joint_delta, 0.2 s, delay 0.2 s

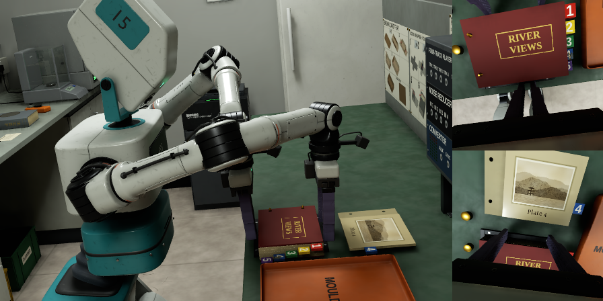R joints 111 17 -109 72 -65 87 49, 527 -99 30, -4 -1 -100, 1 -100 1, 96. L joints 127 -8 -109 90 -54 70 86, 354 -104 30, 6 1 -100, 1 -100 -1, 15. Torso joints 239. Camera 443 -1336 608, -10 95 -29, 99 7 -11

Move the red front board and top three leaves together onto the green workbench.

R505514500535498491518500 L493504496485498504486498
